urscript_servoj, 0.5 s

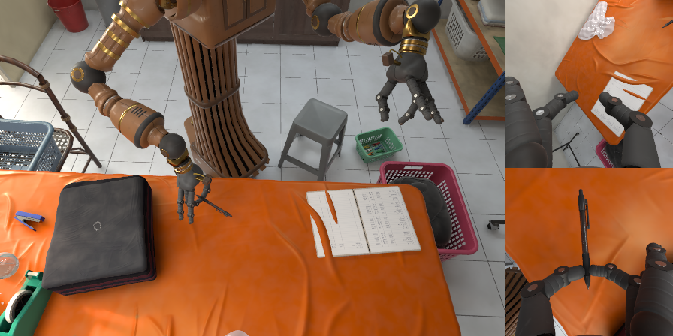R joints -22 57 108 45 -55 91, 450 -475 895, 42 0 -91, 27 -95 12, 5, tips 0 -15 129, 23 89 140, 0 8 131, -23 89 140. L joints 64 -17 61 25 -89 3, 774 -73 1282, 39 -63 -67, -82 9 -57, 31, tips 0 25 145, 23 -101 131, 0 -24 147, -23 -98 133. Torso joints 875. Camera 928 -683 1878, -39 36 -84, 68 74 0
servoj([-0.3799, 0.9930, 1.8790, 0.7858, -0.9581, 1.5837]) # right
rq_move(246) # right
set_thumb([0.000, -0.015, 0.129]) # right
set_index([0.023, 0.089, 0.140]) # right
set_middle([0.000, 0.008, 0.131]) # right
set_ring([-0.023, 0.089, 0.140]) # right
servoj([1.1125, -0.2978, 1.0663, 0.4293, -1.5506, 0.0509]) # left
rq_move(193) # left
set_thumb([0.000, 0.025, 0.145]) # left
set_index([0.023, -0.101, 0.131]) # left
set_middle([0.000, -0.024, 0.147]) # left
set_ring([-0.023, -0.098, 0.133]) # left
set_torso([0.875])

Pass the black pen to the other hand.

servoj([0.0698, 0.6761, 1.8073, 0.7496, -1.4100, 1.1697]) # right
rq_move(254) # right
set_thumb([0.000, -0.013, 0.128]) # right
set_index([0.023, 0.086, 0.141]) # right
set_middle([0.000, 0.004, 0.128]) # right
set_ring([-0.023, 0.086, 0.141]) # right
servoj([1.1161, -0.3007, 1.0464, 0.4267, -1.5353, 0.0463]) # left
rq_move(191) # left
set_index([0.023, -0.103, 0.129]) # left
set_ring([-0.023, -0.103, 0.128]) # left
